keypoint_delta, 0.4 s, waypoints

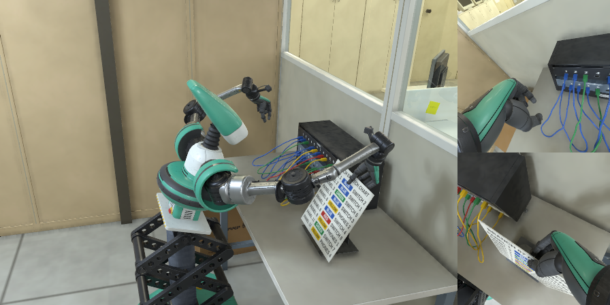R 462 761 1421, -69 71 17, 72 62 32, 0, tips 15 41 124, 21 53 125, 4 51 125, -13 49 121, -28 49 108. L 193 722 2025, 18 98 -12, -54 0 -84, 14, tips 15 -26 124, 15 -67 125, 7 -43 74, -10 -40 66, -21 -39 59. Base. Camera 1776, 0 41 91, 100 0 0

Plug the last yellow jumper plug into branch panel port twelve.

R494500527499498498498498498t502535480i498479490m501488494r501497498 L500500500497500496502500504t500501501i500500500m499500499r500500499l500500500 B500500500
